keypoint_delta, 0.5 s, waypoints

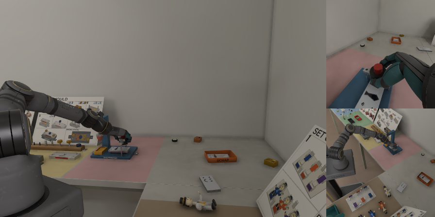R -208 357 1043, 8 76 64, 99 1 -14, 38, tips 13 14 105, 18 64 105, 4 65 106. Base. Camera 443, 0 19 98, 100 2 0

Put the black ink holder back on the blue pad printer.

R500507500514501498485501502t502517497i499490498m499493498 B500500500
